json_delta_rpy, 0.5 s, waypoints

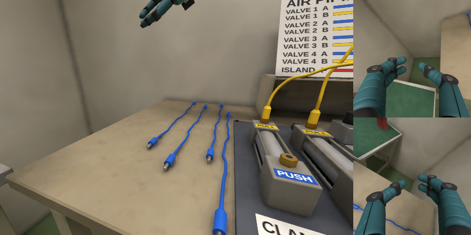R 650 -160 321, 59 63 -51, 80 -33 51, 24, tips 0 -21 146, 12 20 147, -12 20 146. L 551 163 328, 84 -20 -51, -47 -73 -49, 24, tips 0 21 145, 12 -20 147, -12 -20 147. Base. Head -25 20. Camera 186 -39 196, 85 -40 -34, -42 -91 0

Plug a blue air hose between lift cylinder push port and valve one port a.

{"right": {"position": {"x": -29.1, "y": -120.7, "z": -86.7}, "rotation": {"roll": -21.2, "pitch": 10.4, "yaw": 17.7}, "thumb": {"thumb_x": 0.0, "thumb_y": 0.1, "thumb_z": 0.0}, "index": {"index_x": 0.0, "index_y": -0.1, "index_z": 0.0}, "middle": {"middle_x": 0.0, "middle_y": -0.1, "middle_z": 0.1}}, "left": {"position": {"x": -109.2, "y": -130.4, "z": -90.4}, "rotation": {"roll": 4.8, "pitch": 22.9, "yaw": 1.5}, "thumb": {"thumb_x": 0.0, "thumb_y": 0.0, "thumb_z": 0.1}, "index": {"index_x": 0.0, "index_y": -0.1, "index_z": -0.3}, "middle": {"middle_x": 0.0, "middle_y": 0.1, "middle_z": 0.0}}, "head": {"pan": 0.0, "tilt": -0.1}}
